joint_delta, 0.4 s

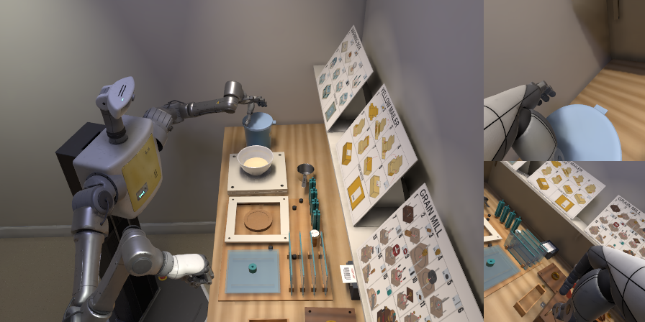R joints 26 61 20 129 86 -96 11, 524 -380 353, 13 10 -99, 81 57 17, 6, tips 16 35 134, 17 67 135, 7 47 80, -11 44 71. L joints -30 55 38 127 34 -95 84, 322 706 176, 22 -5 -97, -13 -99 2, 104, tips 6 38 115, 25 -142 111, 6 -143 112, -12 -143 108. Torso joints 778. Base. Camera 967 -1066 1432, -30 72 -63, 94 34 -6

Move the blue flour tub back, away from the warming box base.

R501500499499499500500501t500500500i500499500m500500500r500500500 L465349588514515677436500t500501499i500500500m500500500r500501501 B500500500
